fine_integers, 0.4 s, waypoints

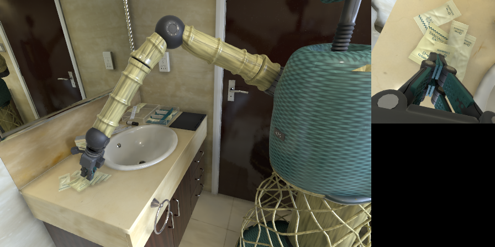R 955 -202 59, 43 -21 -88, -44 -90 -1, 0. Base. Camera 633 553 634, -15 -88 -45, -98 19 -4
95461,-20195,5865,28691,-6690,7341,0,0,0,0

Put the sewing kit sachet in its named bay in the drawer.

95611,-19743,2411,28577,-6788,7432,0,-5,0,-4
